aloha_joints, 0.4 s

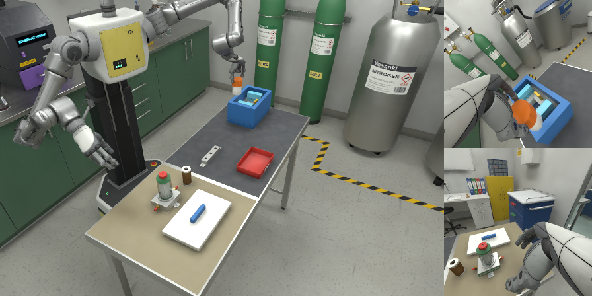R joints 0 42 26 120 -128 81 -135, 522 -391 231, 26 47 -84, 87 -49 0, 74, tips 11 6 134, 25 96 136, 7 97 135, -11 44 71. L joints 103 75 -114 114 -101 91 -37, 501 386 261, 0 0 -100, -5 -100 0, 31, tips 13 -16 133, 18 -79 135, 7 -48 68, -11 -46 60. Torso joints 753. Base. Camera 1391 -816 937, -51 62 -60, 77 64 0
[1.806, 1.315, -1.983, 1.985, -1.765, 1.589, -0.645, 0.30, 0.013, -0.016, 0.133, 0.018, -0.079, 0.135, 0.007, -0.048, 0.068, -0.011, -0.046, 0.060, -0.002, 0.732, 0.447, 2.098, -2.237, 1.409, -2.349, 0.72, 0.011, 0.006, 0.134, 0.025, 0.096, 0.136, 0.007, 0.097, 0.135, -0.011, 0.044, 0.071, 0.753, 0.000, 0.000, 0.000]

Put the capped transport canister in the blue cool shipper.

[1.720, 1.362, -2.016, 1.710, -1.587, 1.654, -0.476, 0.15, 0.011, -0.049, 0.125, 0.021, -0.045, 0.124, 0.007, -0.048, 0.068, -0.011, -0.046, 0.060, -0.005, 0.743, 0.457, 2.082, -2.233, 1.406, -2.366, 0.72, 0.012, 0.006, 0.134, 0.025, 0.096, 0.136, 0.007, 0.097, 0.135, -0.011, 0.044, 0.071, 0.752, 0.000, 0.000, 0.000]
